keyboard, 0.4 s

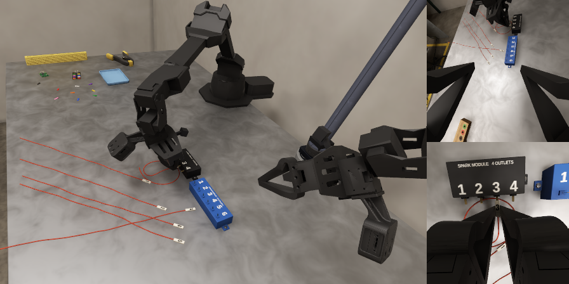R -57 465 537, 23 97 12, 50 -1 -87, 5. L 131 291 322, -61 68 42, 75 32 57, 66. Camera 490, 6 58 81, 99 -10 0

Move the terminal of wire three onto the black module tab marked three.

R> d2 w1 x5
